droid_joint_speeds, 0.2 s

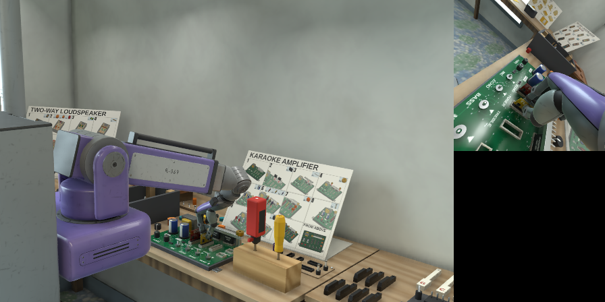R joints 1 74 24 38 -80 -102, 515 100 52, 0 0 -100, -3 100 0, 0, tips 15 40 121, 24 52 120, 6 52 122, -8 28 64, -17 31 56. Torso joints 690. Base. Camera -558 -982 646, 72 67 -21, 69 -73 3

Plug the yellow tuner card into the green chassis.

[0.00, 0.05, -0.006, 0.00, -0.03, 0.03, 1.00, -0.002, -0.031, 0.008, 0.003, 0.013, 0.003, 0.000, 0.012, 0.005, 0.001, 0.000, 0.005, 0.000, 0.000, 0.000, 0.001, 0.000, 0.000, 0.00]
